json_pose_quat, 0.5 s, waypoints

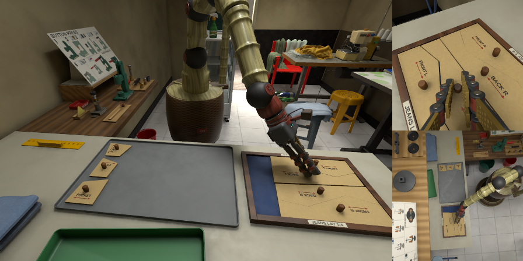R 749 202 50, 51 48 -71, 69 -73 1, 14. Camera 1080 -238 470, -81 19 -55, 23 97 -1
{"arm": {"position": [0.749, 0.202, 0.050], "rotation": [0.137, -0.860, -0.344, -0.352], "gripper": 0.014}}

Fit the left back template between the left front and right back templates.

{"arm": {"position": [0.751, 0.205, 0.048], "gripper": 0.027}}
